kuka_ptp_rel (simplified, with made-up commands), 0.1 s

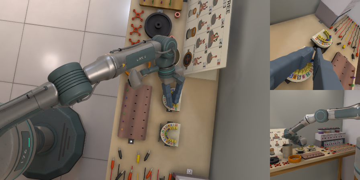R joints -36 87 35 -51 82 -69, 705 260 89, 28 -75 -60, -86 -48 19, 5. Torso joints 380. Base. Camera 559 135 1301, 0 13 -99, 99 13 1

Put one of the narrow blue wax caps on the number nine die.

PTP_REL {A1 -0.10, A2 0.34, A3 0.06, A4 0.00, A5 -0.19, A6 0.36}
GRIP(6.0)
